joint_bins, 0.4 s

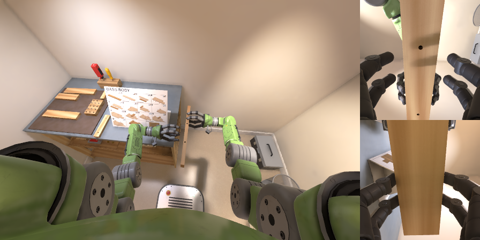R joints 8 13 37 16 127 -119 -73, 537 -7 153, 1 100 0, 0 0 100, 56, tips 18 -36 146, 18 36 146, -18 35 146, -18 -35 146. L joints 17 -18 55 35 135 -135 -57, 427 55 153, 0 -100 0, 0 0 -100, 75, tips 19 46 146, 18 -45 146, -18 -45 146, -18 45 146. Torso joints 815. Base. Camera 104 7 799, 55 5 -83, 10 -100 0

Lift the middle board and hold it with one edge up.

128 128 128 128 128 128 128 83 128 128 128 128 128 128 128 128 128 128 128 128 120 129 125 130 125 138 122 152 128 128 128 128 128 128 128 128 128 128 128 128 128 128 128 128
